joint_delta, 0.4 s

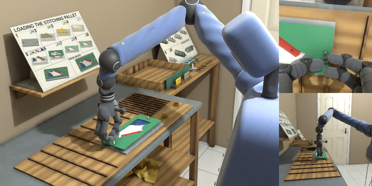R joints 122 30 -121 112 -67 20 79, 712 -127 58, 0 0 -100, 0 100 0, 4, tips 0 -15 159, 15 15 161, -15 9 159. Torso joints 476. Base. Camera -132 906 826, 51 -77 -39, -84 -54 -3

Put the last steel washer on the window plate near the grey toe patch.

R496506500512502490507496t500502499i500496498m500500500 B500500500
